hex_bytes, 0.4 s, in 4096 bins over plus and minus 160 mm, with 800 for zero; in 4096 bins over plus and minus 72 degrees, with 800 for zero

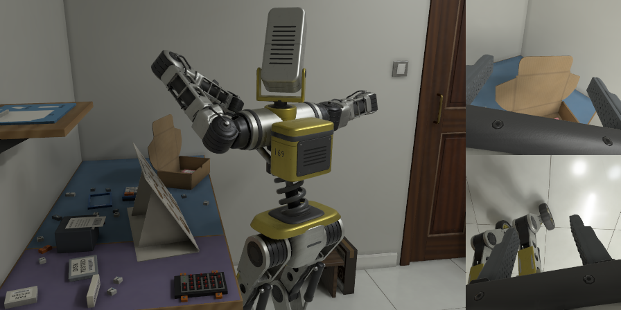R 248 568 1747, 0 100 0, 92 0 40, 60. L -148 298 1679, -71 7 70, 70 0 72, 110. Base. Camera 685, 0 29 96, 100 1 0

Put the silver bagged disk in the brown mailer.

7FE7FA8008008008007528017F8802800800800002800800999
